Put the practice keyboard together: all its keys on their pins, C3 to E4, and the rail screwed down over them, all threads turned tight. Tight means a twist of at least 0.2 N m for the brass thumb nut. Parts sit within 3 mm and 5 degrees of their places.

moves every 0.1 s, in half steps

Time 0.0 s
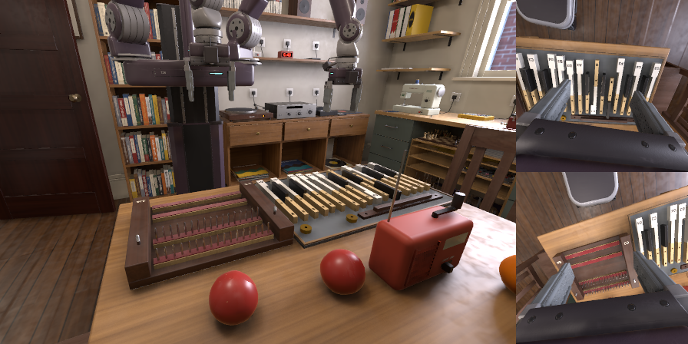C521 R471515417500600500596500528094e437403441 L571526457500600499596500529094e539410473

R498498501 L498498501
B501501496
B503505486
B505510472
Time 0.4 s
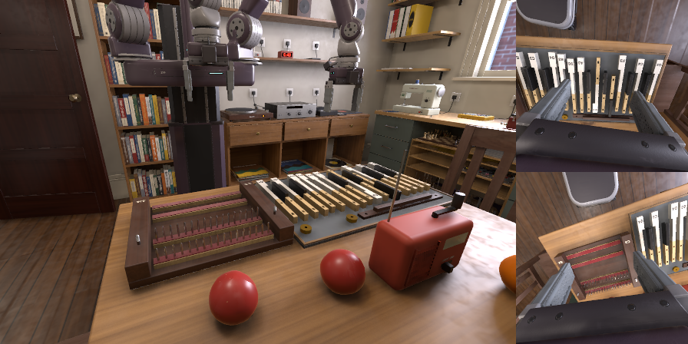C521 R470515415500600500597500525094e437403440 L571526453500600499597500526094e539410471

R500500500 B507514458
B510518446
B513522437
B514524430
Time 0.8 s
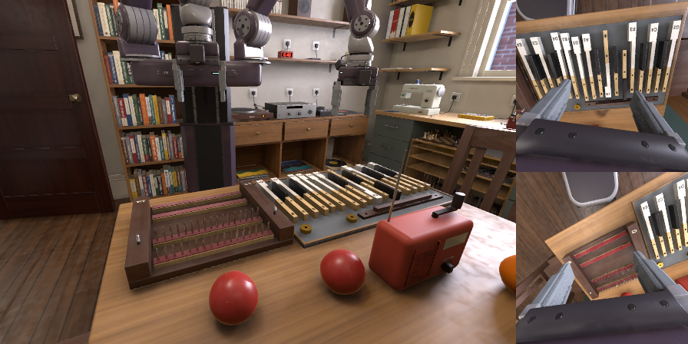C521 R465515409500600500600500509094e436403439 L571526429500600499600500510094e542410454

B514525426
B515525425
B515524427
B514522432
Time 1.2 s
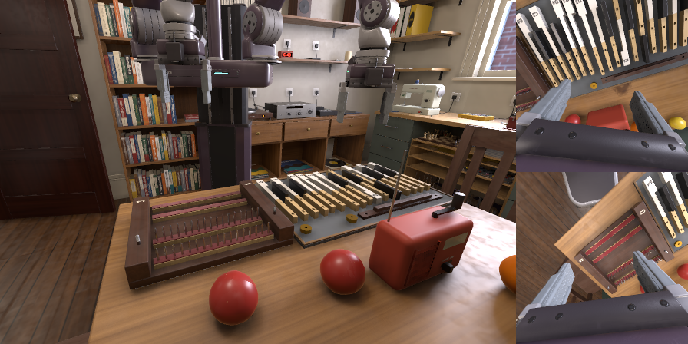C521 R457515401500600500599500487094e435403438 L565527398500600500599500488094e542410429

B512520440
B509517450
B507513462
B504508475
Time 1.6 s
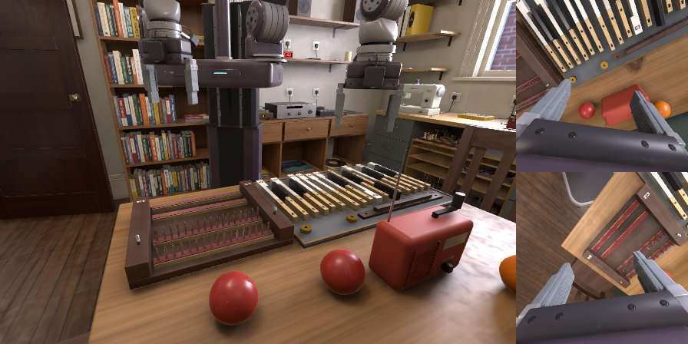C521 R451515398500600500596500474094e434403437 L557527380500600500597500474094e538409411

B502504489
hold
hold
L499498503
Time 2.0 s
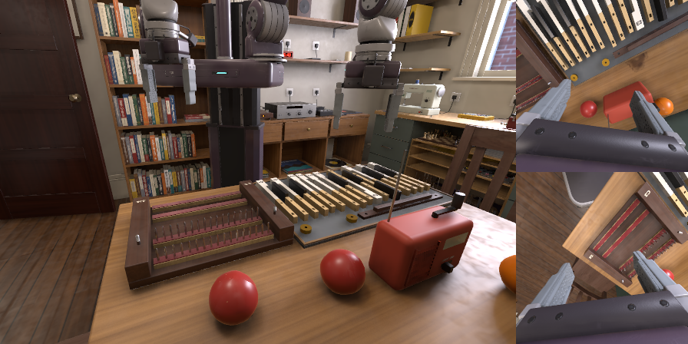C521 R450515398500600500596500473094e434403437 L557526379500600500596500473094e538409409

hold
hold
hold
hold
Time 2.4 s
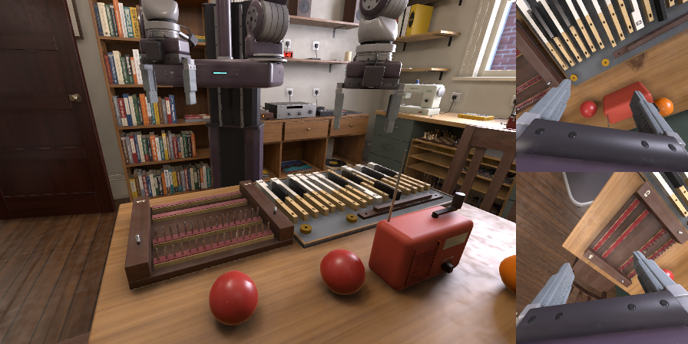C521 R450515398500600500596500473094e434403436 L557526379499600500596500473094e538410409

R466498513 L480520513500486500460
R434498521 L462546522500470500460
R418498525 L447562528500460500460
R416498526 L443566530500456500460
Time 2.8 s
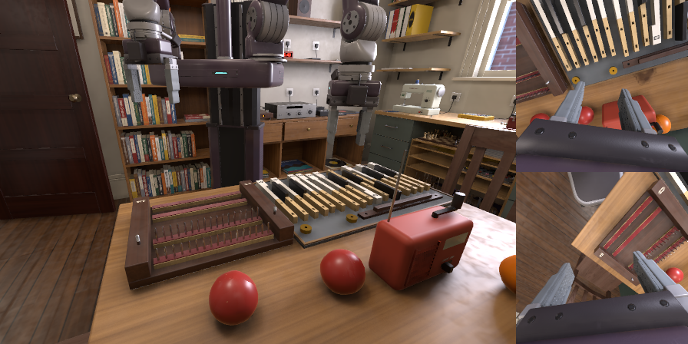C521 R437515401501600500596499473094e428400438 L549537383500600500600500496039e537414406

R416498526 L442568531500454500463
R417500528 L443568530497454499500
R416500529 L446570531497456499500
R415498527 L451572528500460500500
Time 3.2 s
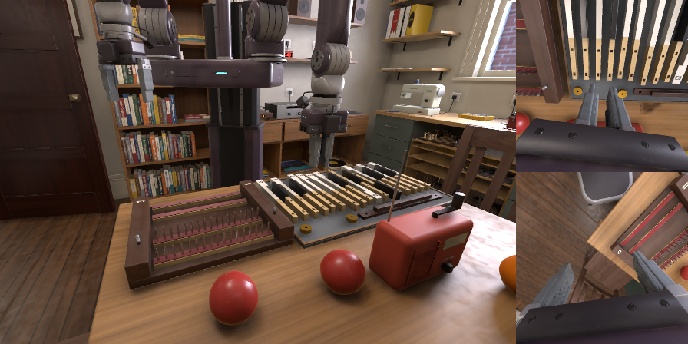C521 R420515406501600500596499473094e419398441 L537553389500600500596500529017e534425398

R413498528 L466574520500472500500e492570468
R415498527 L481572510498486501500e499572473
R416498529e477500512 L491568505e506568477
R417498528e456496507 L497560504
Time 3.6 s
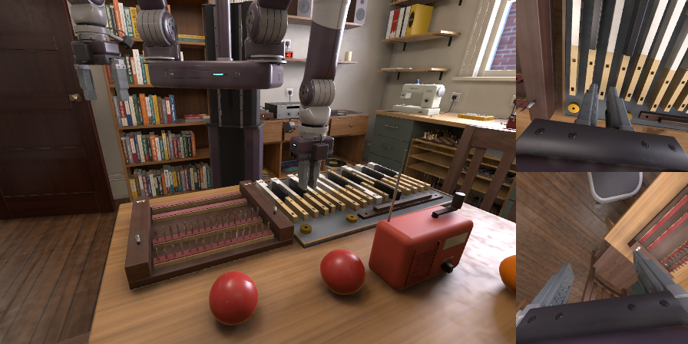C521 R402515411501600500596499473094e409397444 L534569391500600500592500538017e534440392

R416498526e455496505 L499534503
R424500524 L499510503
R452500516
hold
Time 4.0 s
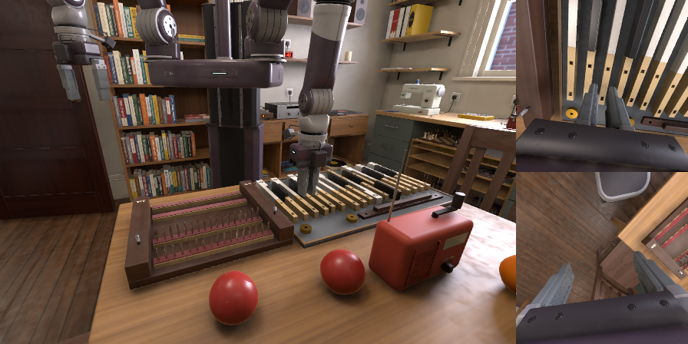C521 R390515415501600500596499473094e402397446 L534571391500600500592500538017e535445391

R497498504
hold
R499500503
hold
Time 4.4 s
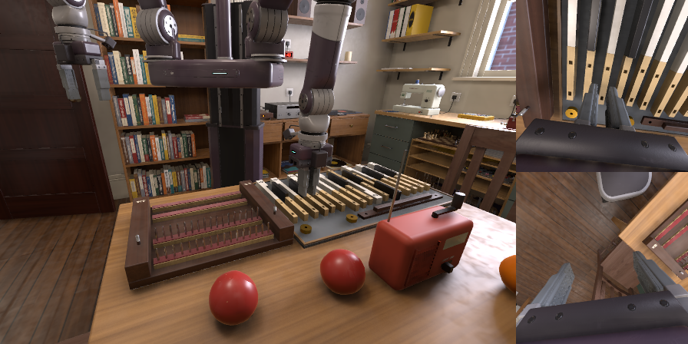C521 R390515415500600500596500473094e402397446 L534572391500600500592500538017e535445391

hold
L499496503500498500500
L499496503
hold
hold
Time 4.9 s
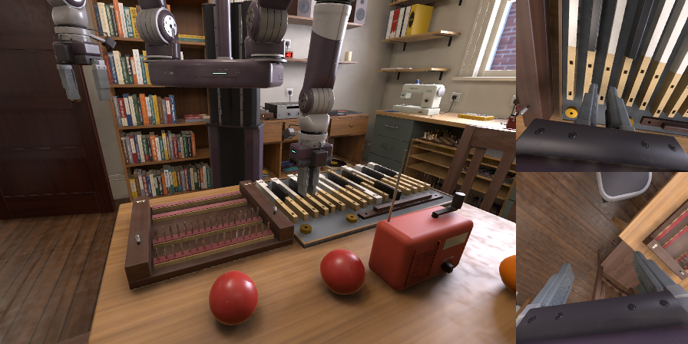C521 R390515415500600500596500473094e402397446 L534571391500600500592500539017e534444391

L502516504
L505534506
L505542504
L502540504
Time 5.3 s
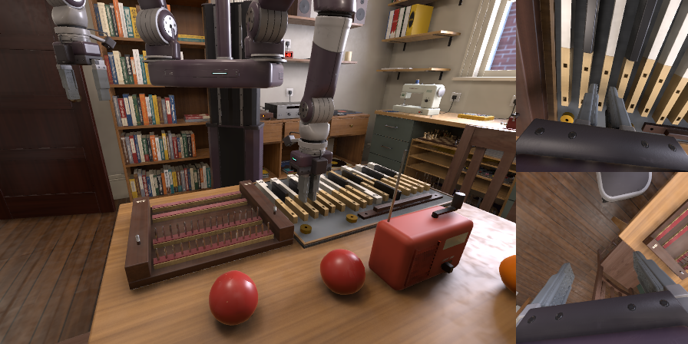C521 R390515415500600500596500473094e402397446 L535577392500600500592500539017e536451390

L499524503
L499506503
hold
hold
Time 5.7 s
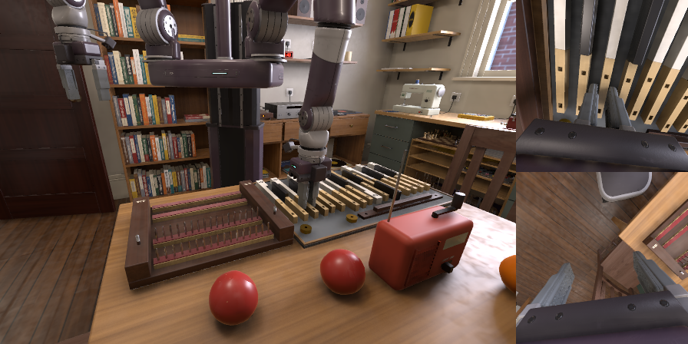C521 R390515415500600500596500473094e402397446 L535581392500600500592500539017e536454390

L499498503500500500483
hold
hold
hold
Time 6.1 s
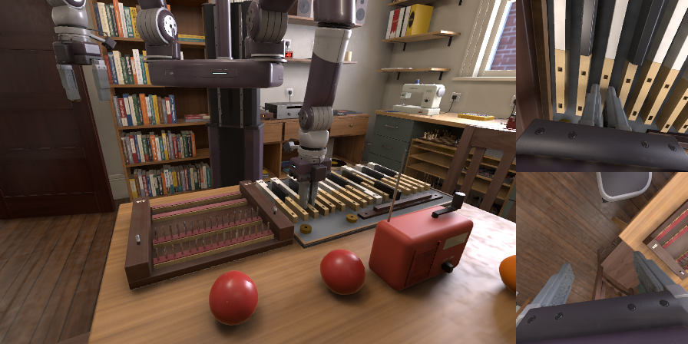C521 R390515415500600500596500473094e402397446 L535581392500600500592500539011e536454390

L500492500
L500464500
L498434501
L495412498
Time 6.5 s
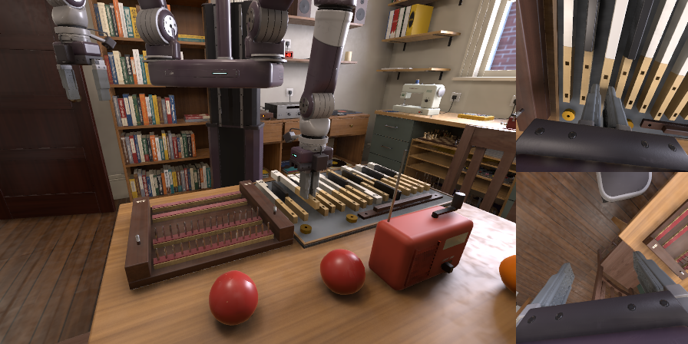C521 R390515415500600500596500473094e402397446 L535574391500600500592500539011e535447391

L487406493
L466424470
R498498501 L442450449
Re499500498 L427476434502500499500e418482486
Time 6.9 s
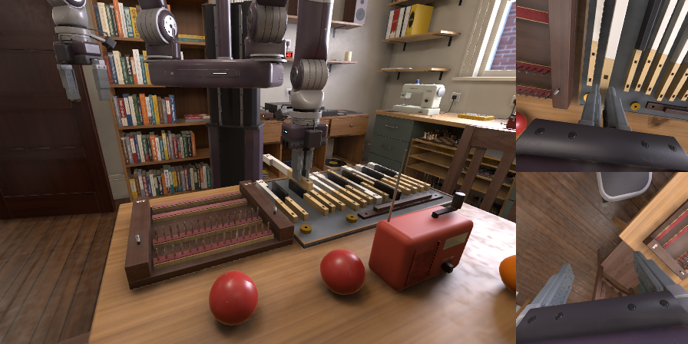C521 R390515415500600500596500473094e402397446 L525557384500600500592500539011e526432392

Re498500496 L422494428e419504488
L417502428
L418504430
L434514442
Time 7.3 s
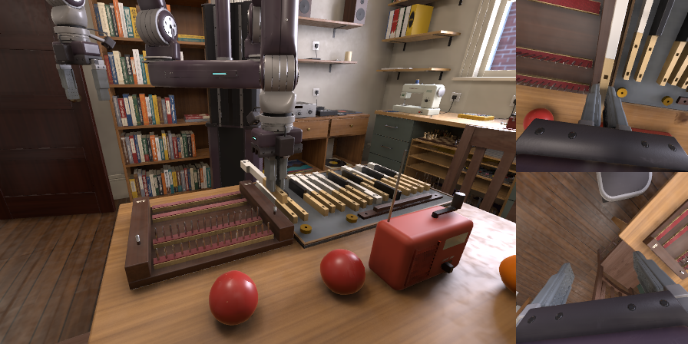C521 R390515415500600500596500473094e402397446 L509558368500600501592499539011e510434388

L451524458
L473518478
L489506492500500500500
hold
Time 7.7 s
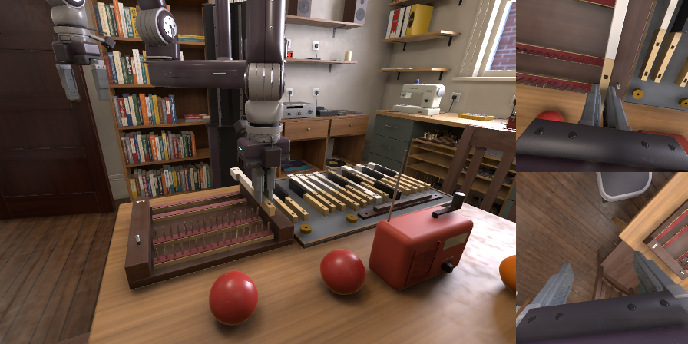C521 R390515415500600500596500473094e401397446 L504562364500600501592499539011e505438386

hold
L502508504
L500518504
L500522504
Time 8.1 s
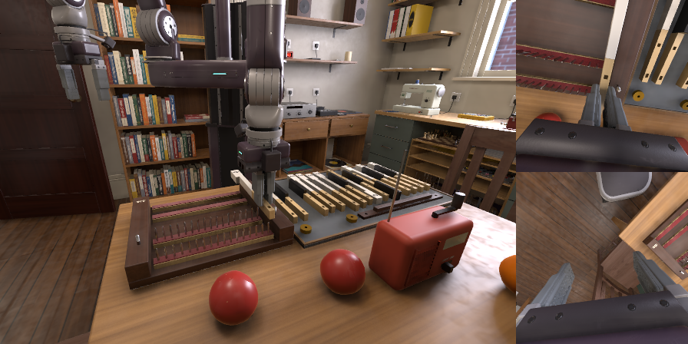C521 R390515415500600500596500473094e401397446 L504564365500600501592499539011e505440385

L500520504498498501500
L500520504
L499520503
L500524500
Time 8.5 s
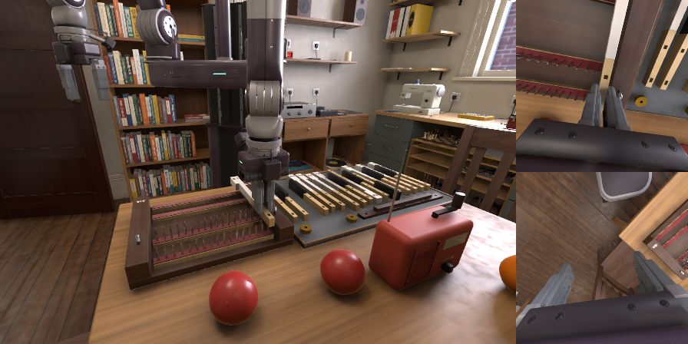C521 R390515415500600500596500473094e401397446 L504569365500600501592500540011e505445384

L501526502
L501516502
L499504503
hold
hold
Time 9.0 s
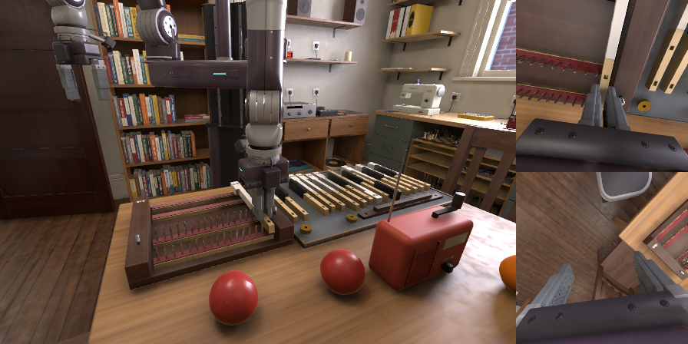C521 R390515415500600500596500473094e401397446 L504572365500600500592500540011e505448383

L501498502500500500510
L501498502500500500507
hold
hold
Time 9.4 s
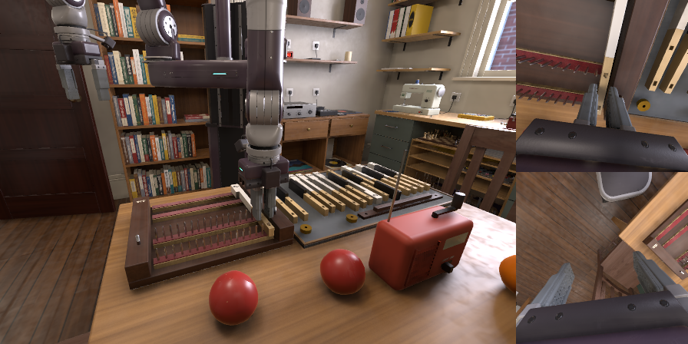C521 R390515415500600500596500473094e401397446 L504572365500600500592500540018e505448383

L499494503
L501468502
L510442506
L537446523
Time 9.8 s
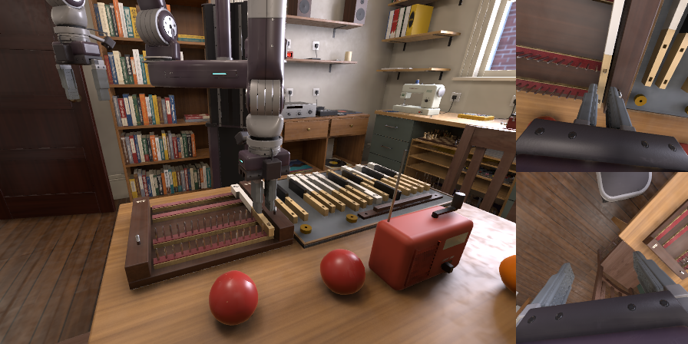C521 R390515415500600500596500473094e401397446 L505566365500600500592500540018e506442385

L568466543
L585484555500500500500
L592494558
L592500560
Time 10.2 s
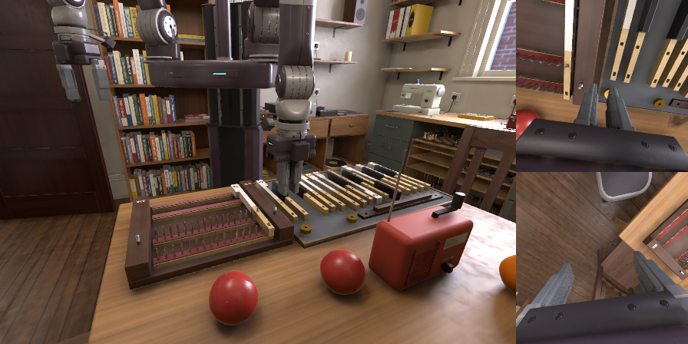C521 R390515415500600500596500473094e401397446 L521562375500600500592500540018e519437389

Re499500498 L593498557e582498536
Re498500496 L593498557e580500553
L594498559e577502557
Re499500498 L594498559500500500500e577502557
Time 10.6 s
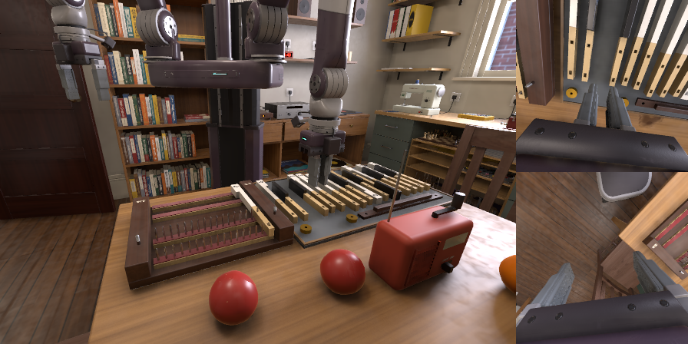C521 R390515415500600500596500473094e401397445 L541562387500600500592500540018e537436397

L592500555e575504553
Re497498495 L591510552e569514554
L583524547e563530551
Re501502502 L557546536e547548534
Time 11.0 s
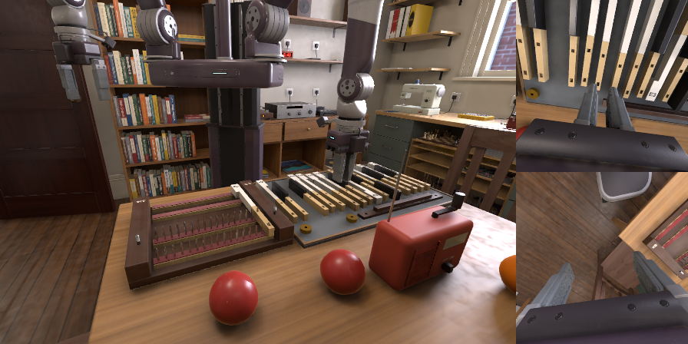C521 R390515415500600500596500473094e401396445 L560565399500600500592500539018e552439407

Re500500500 L534556521500500500500e527560517
Re498498496 L515540510e510542511
hold
hold
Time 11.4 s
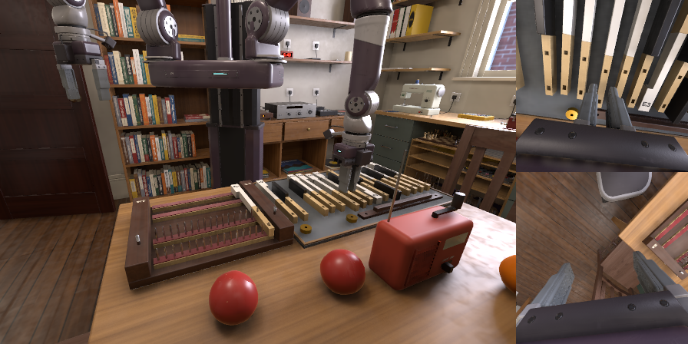C521 R390515415500600500596500473094e401396445 L564573401500600500592500539018e556448410

hold
L501516502
L500532500
Re500498500 L500538500e496540502
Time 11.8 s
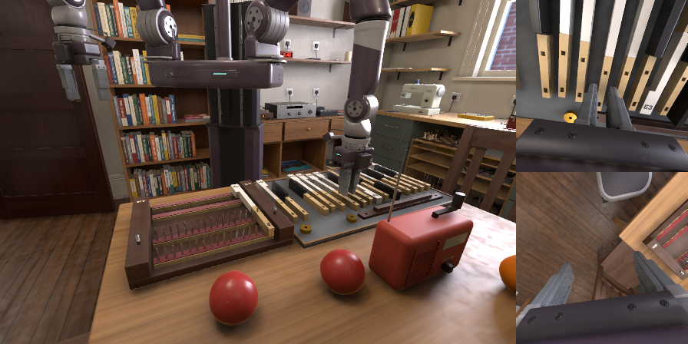C521 R390515415500600500596500473094e401396445 L564577401500600500592500540018e556451409

L500534500
L499520503
L499506503
hold
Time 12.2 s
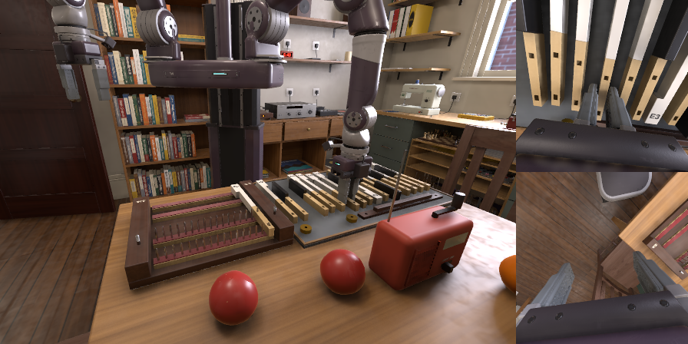C521 R390515415500600500596500473094e401396444 L564582401500600500592500539018e556456410

hold
L498496501500500500482
hold
hold
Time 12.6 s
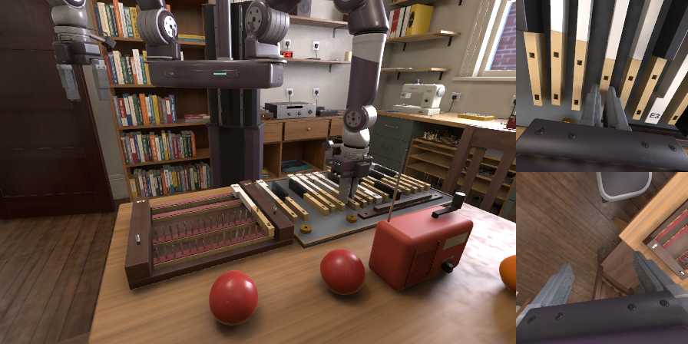C521 R390515415500600500596500473094e401396444 L564582401500600500592500540011e556456410

L499500503
L499494503
L499466503
L498434501
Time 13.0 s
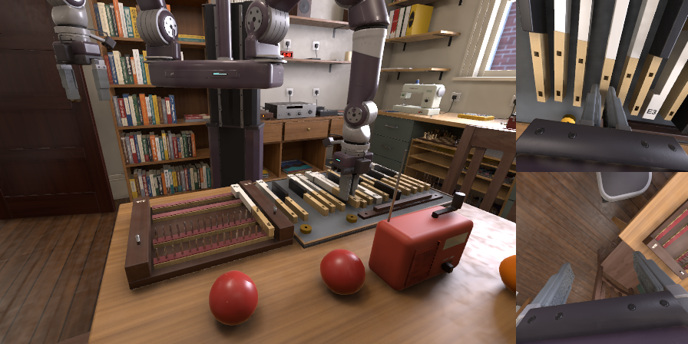C521 R390515415500600500596500473094e401396444 L565577401500600500592500539011e556454410

L492412497
L479408491500500500500
L451430476
L425458460
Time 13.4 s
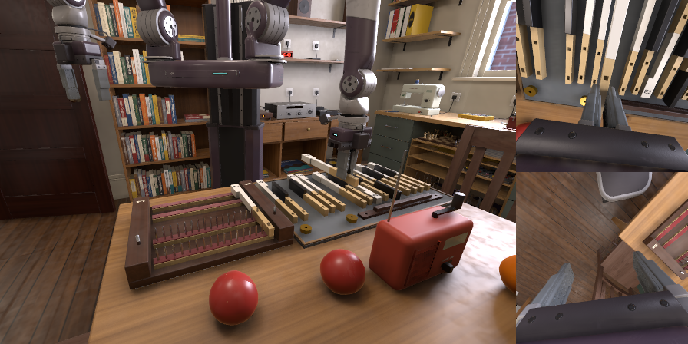C521 R390515415500600500596500473094e401396444 L557561397501600500592499540011e549437410

L410480450
L404492446
L401498446
L401500446
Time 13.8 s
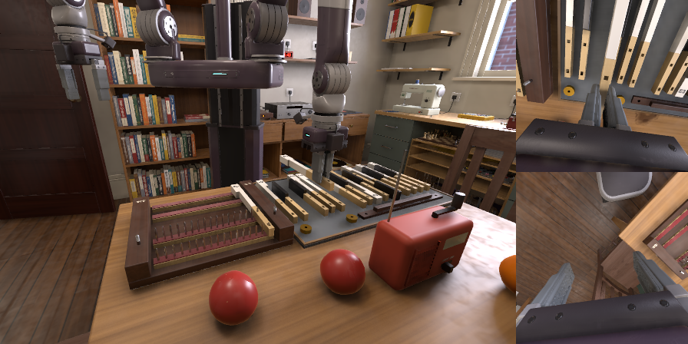C521 R390515415500600500596500473094e401396444 L538560385501600500592499540011e534435401

L402500447
L402500447
L402500447
L403500445
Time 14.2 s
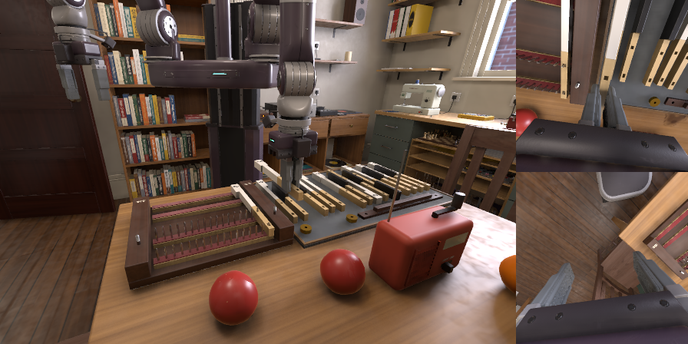C521 R390515415500600500596500473094e401396445 L517560374501600500592499540011e517436394

L404500446
L407502447
L421516458
L442526472501500502500
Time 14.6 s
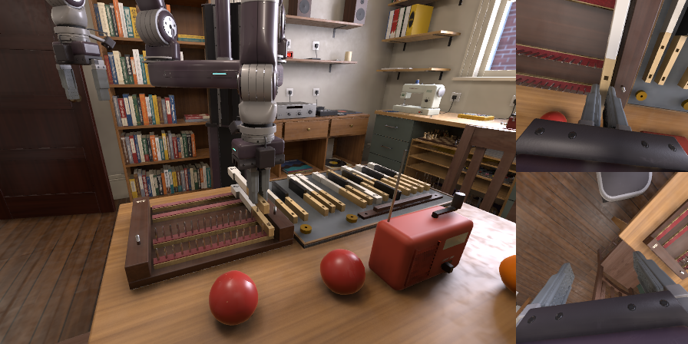C521 R389515415500600500596500473094e401396445 L499563363500600500592499539011e503440390

L469520485
hold
hold
hold
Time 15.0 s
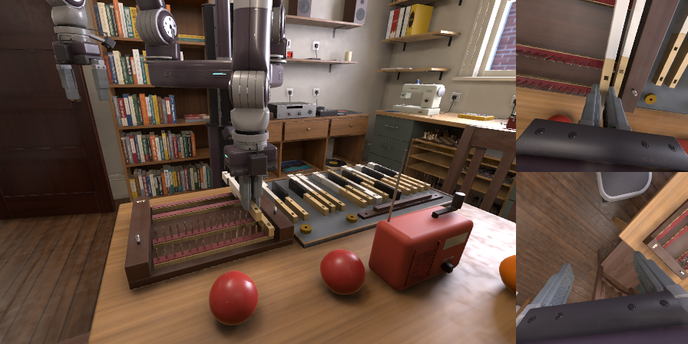C521 R390515415500600500596500473094e401396445 L497565362500600500592500539011e500444389

L499498503
hold
L501502502
L501512502
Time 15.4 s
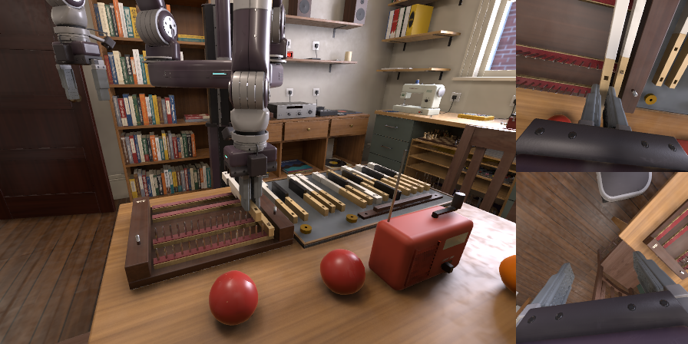C521 R389515415500600500596500473094e401396445 L497565362500600501592500539011e500444389

L501518502
L501520502
L501520502
L499524503
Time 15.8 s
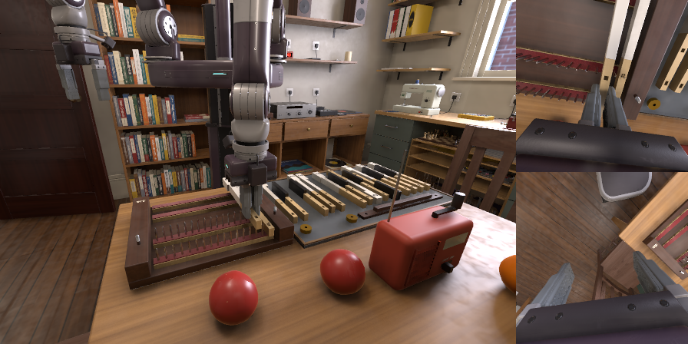C521 R390515415500600500596500473094e401396445 L497570362500600501592500540011e500448388

L498526501
L499530503
L501522502
L501510502
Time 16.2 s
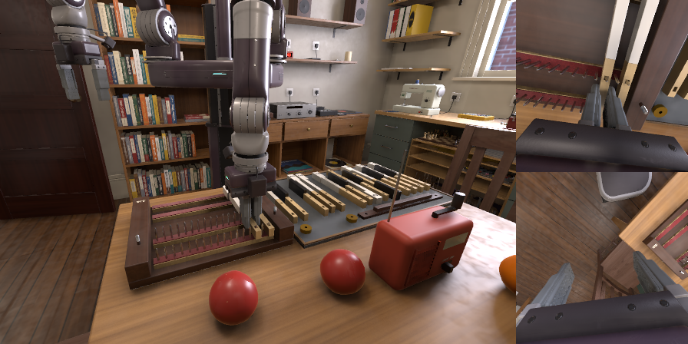C521 R390515415500600500596500473094e401396445 L497576362500600501592500540011e500454387

hold
hold
L501498502500500500510
L501498502500500500507
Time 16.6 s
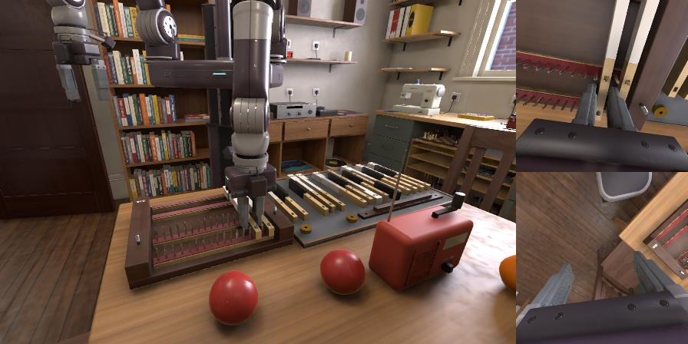C521 R390515415500600500596500473094e401396445 L497576362500600501592500539021e500454386

hold
hold
L499492503
L499466503
